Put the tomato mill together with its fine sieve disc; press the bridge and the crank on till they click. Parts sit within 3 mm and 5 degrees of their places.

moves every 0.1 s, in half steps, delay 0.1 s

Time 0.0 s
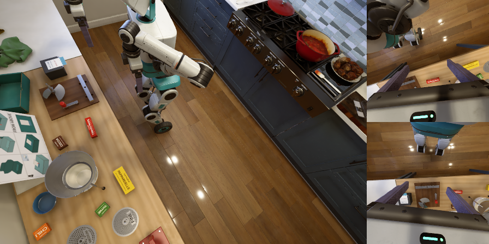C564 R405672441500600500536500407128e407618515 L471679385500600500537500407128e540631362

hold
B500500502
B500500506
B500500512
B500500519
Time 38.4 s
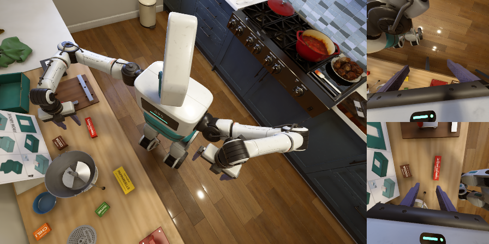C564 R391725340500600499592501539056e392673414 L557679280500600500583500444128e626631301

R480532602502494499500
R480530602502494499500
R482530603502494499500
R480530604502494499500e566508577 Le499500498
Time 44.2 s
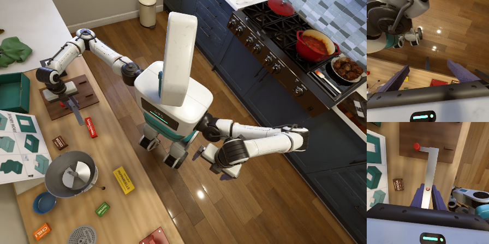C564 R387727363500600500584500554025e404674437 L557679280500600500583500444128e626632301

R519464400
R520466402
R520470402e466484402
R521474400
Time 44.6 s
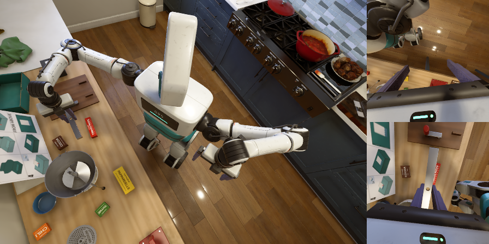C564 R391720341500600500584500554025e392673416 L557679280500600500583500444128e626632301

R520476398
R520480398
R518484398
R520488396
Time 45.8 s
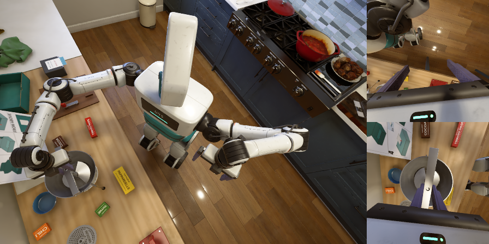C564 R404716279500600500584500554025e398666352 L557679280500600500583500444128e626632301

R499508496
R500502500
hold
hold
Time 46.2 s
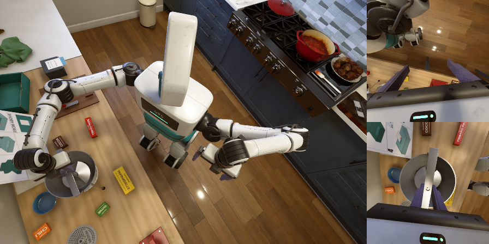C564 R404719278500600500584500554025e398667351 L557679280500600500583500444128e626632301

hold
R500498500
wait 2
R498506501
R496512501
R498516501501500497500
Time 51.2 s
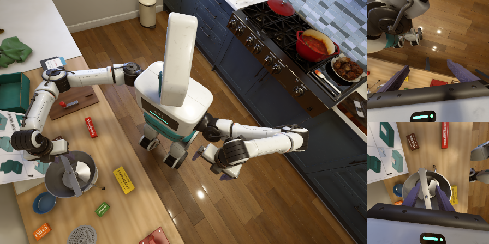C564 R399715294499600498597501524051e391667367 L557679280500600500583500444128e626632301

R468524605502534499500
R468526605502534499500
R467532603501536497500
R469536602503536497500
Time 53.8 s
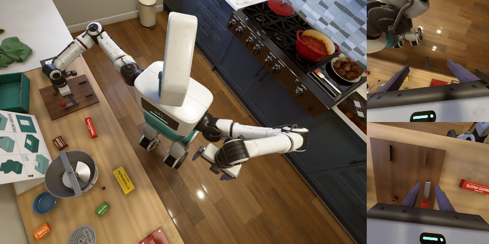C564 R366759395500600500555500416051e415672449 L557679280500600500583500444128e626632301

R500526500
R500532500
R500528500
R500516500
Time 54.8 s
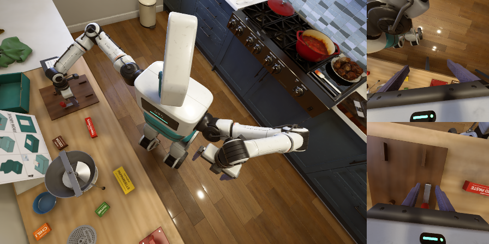C564 R366766395500600500554500416051e413672447 L557679280500600500583500444128e626632301

R500500500500500500471
hold
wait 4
R500476496
R503450490
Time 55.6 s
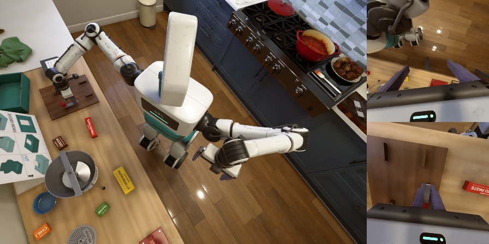C564 R366766395500600500554500416019e413672447 L557679280500600500583500444128e626632301

R510430470e500508500
R516420449
R521426427
R527438414
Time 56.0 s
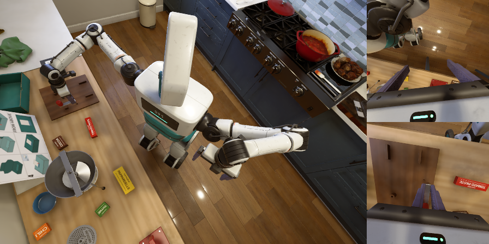C564 R368752388499600500554500416019e413673448 L557679280500600500583500444128e626632301

R529444409
R528446407
R528446407499500498500
R529446409
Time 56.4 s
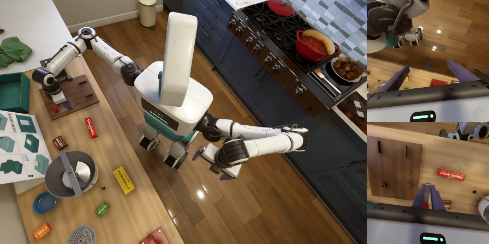C564 R374739369500600500554500416019e404674438 L557679280500600500583500444128e626632301

R529446409
R529444409
R529444409
R528446407e469482409
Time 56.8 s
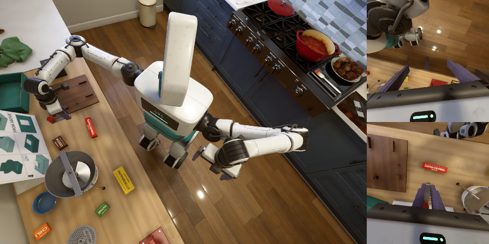C564 R381727349500600500554500416019e394674422 L557679280500600500583500444128e626632301

R528450406
R530454405
R531464402
R531470398
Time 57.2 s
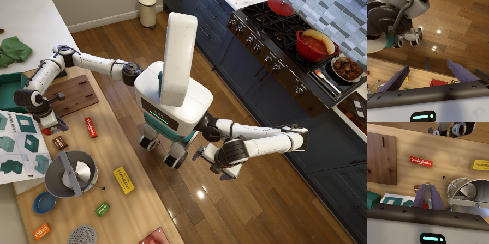C564 R388716329501600501554500416019e388670400 L557679280500600500583500444128e626632301

R533476397
R533482397e512466403
R532488395498502501500e519464407
R532490395e526478402
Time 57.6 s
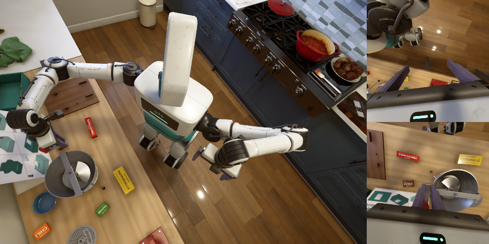C564 R395711306501600501554500416019e389665377 L557679280500600500583500444128e626632301

R531496398e533486402
R530500405e537488413
R520506430
R511512457
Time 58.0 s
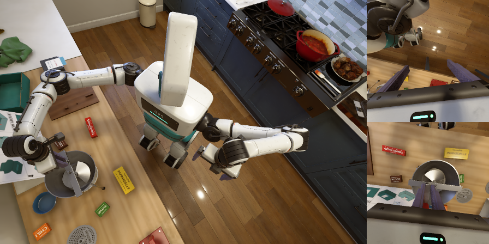C564 R402710284501600501553500415019e397661356 L557679280500600500583500444128e626632301

R505512479
R501508491
hold
hold
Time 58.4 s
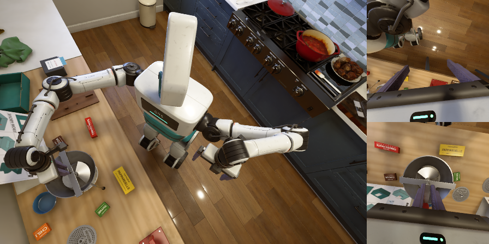C564 R404712278501600500553500415019e400662351 L557679280500600500583500444128e626632301

R500498500
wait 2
R498506501
R498512501
R499514503
R499514503
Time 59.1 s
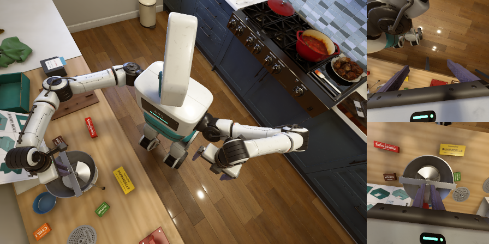C564 R404713278501600500553500415019e399662351 L557679280500600500583500444128e626632301

R498518501
R500520500
R500514500
hold
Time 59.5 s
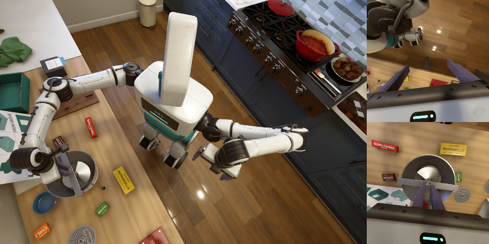C564 R404717278501600500553500415019e399664352 L557679280500600500583500444128e626632301

hold
R500510500
R500520500
R501528502
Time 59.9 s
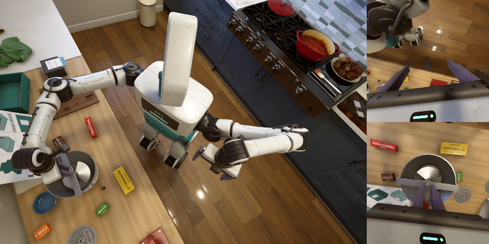C564 R404718278500600500553500415019e398665352 L557679280500600500583500444128e626632301

R501536502
R499538503
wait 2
R496520501502500499500
R496506501500500500500
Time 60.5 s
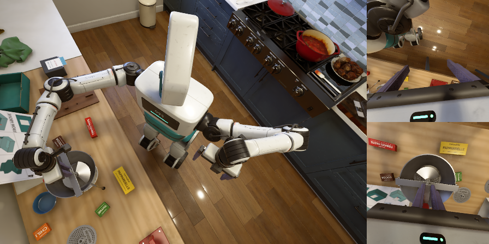C564 R404718278500600498553499415019e398665352 L557679280500600500583500444128e626632301

R498496501
R498488501
hold
R500490500
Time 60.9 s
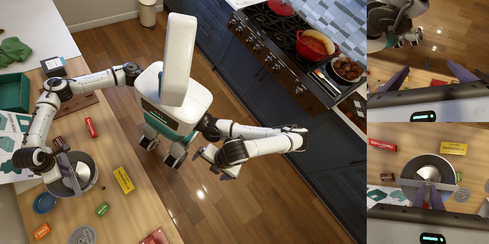C564 R404718278500600498553498415019e398665353 L556679280500600500583500444128e626632301

hold
hold
R500496500499500503531
R500502500
hold
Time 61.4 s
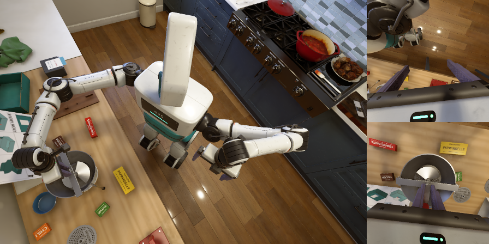C564 R404718278500600498553499415019e398665353 L556679280500600500583500444128e626632301

R500502500
hold
hold
hold
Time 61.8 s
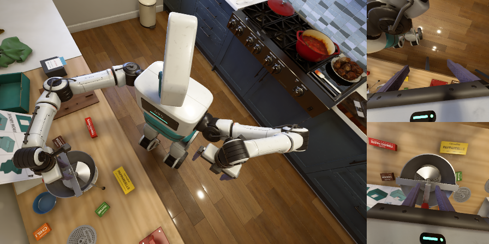C564 R404718278499600498553499415050e398665353 L557679280500600500583500444128e626632301

hold
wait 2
R500476500
R501448502500500500540e507470495
R511424506500500500540e509458496
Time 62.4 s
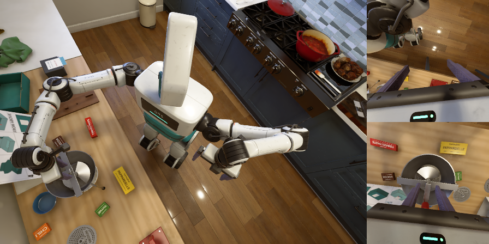C564 R404715278499600498553499415050e398665352 L556679280500600500583500444128e626632301

R521412515500500500540e510452503
R542418531500500500540e505444519
R557438542500500500540e502440533
R552458540502500499538e501456530
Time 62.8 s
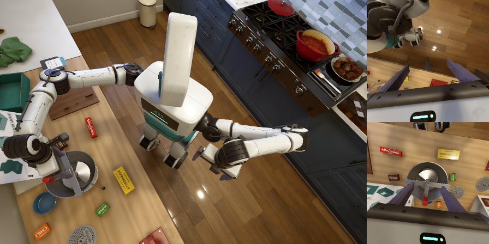C564 R411697283499600498553499415090e400654354 L557679280500600500583500444128e626632301

R539474528e500478517
R521488515
R509494507
R503498503
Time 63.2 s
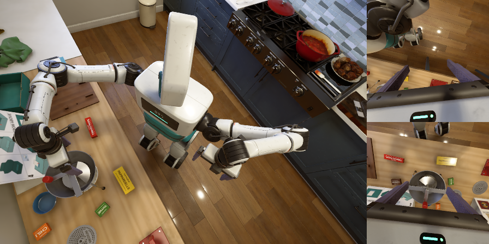C564 R418692288499600498553499415128e400648359 L557679280500600500583500444128e626632301

hold
hold
hold
hold
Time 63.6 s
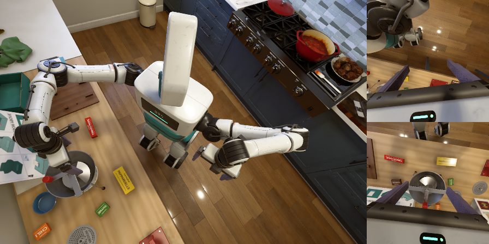C564 R418692289499600499553499415128e400648359 L557679280500600500583500444128e626632301

hold
hold
hold
hold
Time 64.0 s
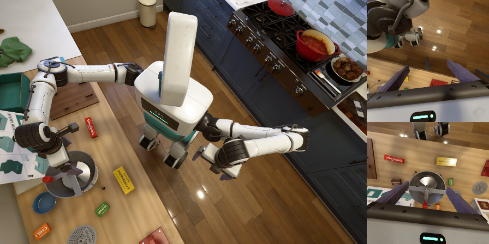C564 R418692289499600499553499415128e400648359 L557679280500600500583500444128e626632301

done
